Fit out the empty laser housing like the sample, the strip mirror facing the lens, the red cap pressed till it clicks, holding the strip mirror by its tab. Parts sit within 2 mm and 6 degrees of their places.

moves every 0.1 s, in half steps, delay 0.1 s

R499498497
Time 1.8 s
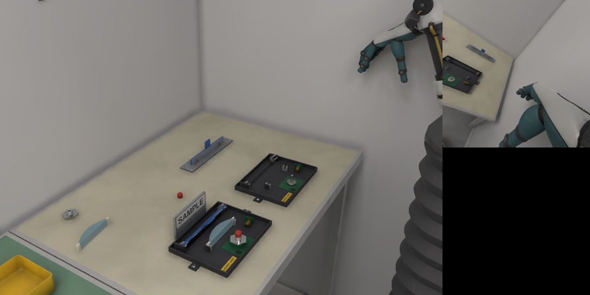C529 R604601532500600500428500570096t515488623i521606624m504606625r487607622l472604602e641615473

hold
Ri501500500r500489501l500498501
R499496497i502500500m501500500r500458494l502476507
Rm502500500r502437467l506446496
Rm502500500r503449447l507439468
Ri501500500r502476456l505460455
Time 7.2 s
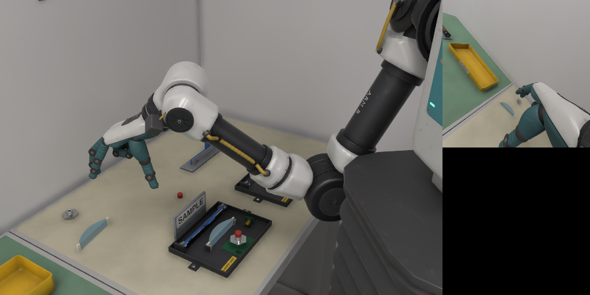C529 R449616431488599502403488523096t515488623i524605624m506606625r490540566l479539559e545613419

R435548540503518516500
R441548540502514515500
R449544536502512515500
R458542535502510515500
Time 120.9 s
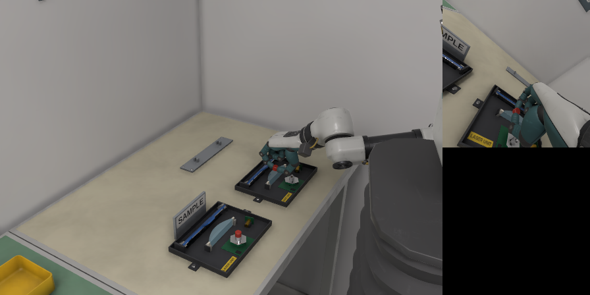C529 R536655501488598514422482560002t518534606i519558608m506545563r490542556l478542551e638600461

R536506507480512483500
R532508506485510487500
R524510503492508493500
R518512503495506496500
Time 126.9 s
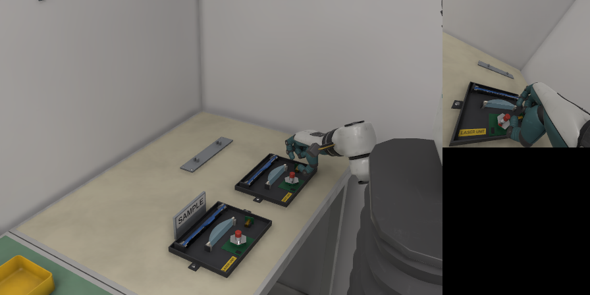C529 R546651501475592529456463581012t518528607i518566608m506544574r490540566l479539560e646600450

hold
hold
hold
Rt513507502i499509505m499500506r500500501
Rt534522500i499534510m498510532r500500516l500499506
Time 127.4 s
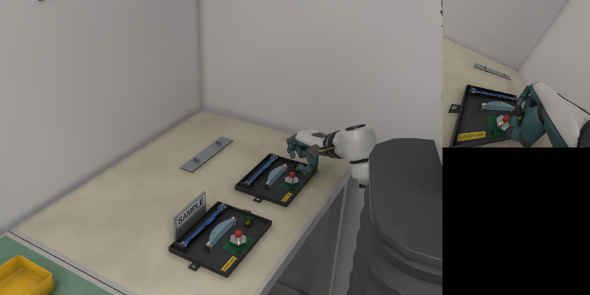C529 R546651501474592531458461582012t518528607i518566608m506544574r490540566l479539560e646601450

Rt545540490i503559502m497553551r496526548l496507529
Rt536553476i507559489m498597529r493577547l487542543
Rt509555467i508540483m500598495r493598517l479576523
Rt491540473i507517488r496576488l484574496
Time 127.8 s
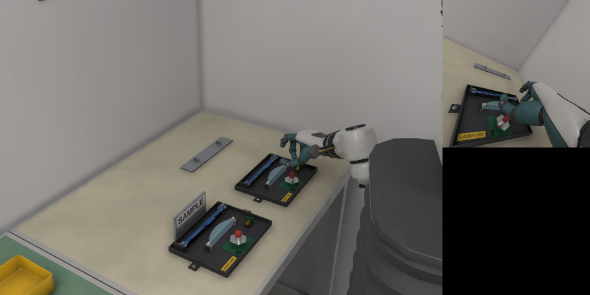C529 R546651501474592530458461582034t569573594i521629609m503615625r485586621l469559600e646601450

Rt489521485i504506494m501514490l494535490
Rt494504499i499494507m500492506r500509492l500509493
Rt497486510i491462524m499454520r501482511l501493505
Rt490471514i490430527m500412501r504429513l507462511
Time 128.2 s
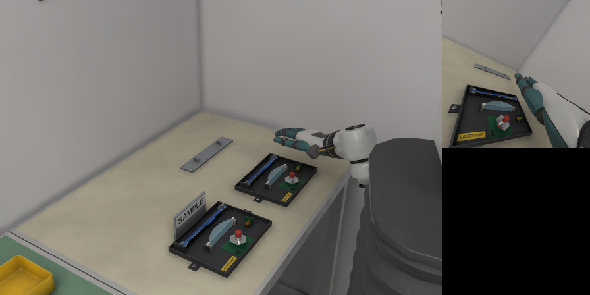C529 R546651501474592530458461582023t559602575i525637605m504643612r483640603l459614592e646601450

Rt478459509i495422515m502409464r507405480l516429492
Rt468455498i500446500m503443454r506425454l516434466
Rt476470495r504469453l519467457
Rt486483495m501497491l507494475
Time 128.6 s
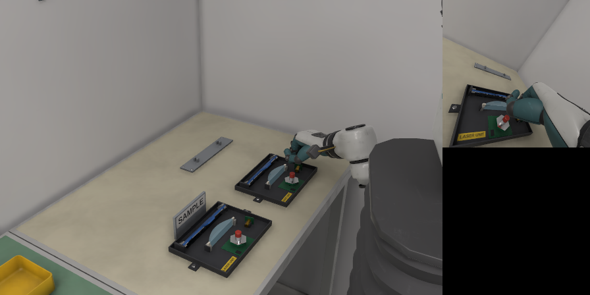C529 R546651501474592530458461582000t532556586i517554626m506545583r490541581l476541577e646601450

Rt493496496i500498499m500499494r500500492l500500492
Rt497498498i500497499m500500495r500501497l500500497
R496500499t497498499m500500496
R496504499t499499499r500500499
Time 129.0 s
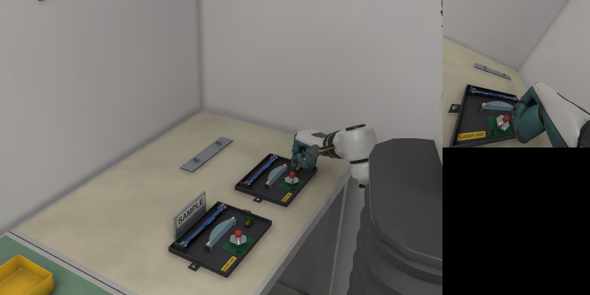C529 R546651501474592530458461582000t522545582i517549625m506544575r490540567l478539560e646601449

R497508497
R497512497t500500499
R497510497500502500500
R498506499
